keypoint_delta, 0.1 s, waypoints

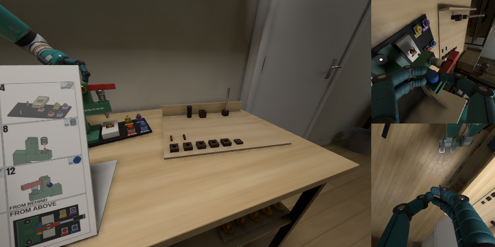R 352 -68 -76, 0 100 0, -80 -1 60, 0, tips 0 -7 145, 12 3 146, -12 3 146. L -366 75 466, 74 66 -15, 66 -75 -2, 23, tips 0 21 129, 12 -19 130, -12 -20 131. Base. Head 37 26. Camera 268, 0 44 90, 100 0 0

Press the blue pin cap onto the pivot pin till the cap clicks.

R499500501506500496498501501t500501500i500499499m500499500 L487474503512492492466530503t500515506i500479510m500480510 B500500500 E498498
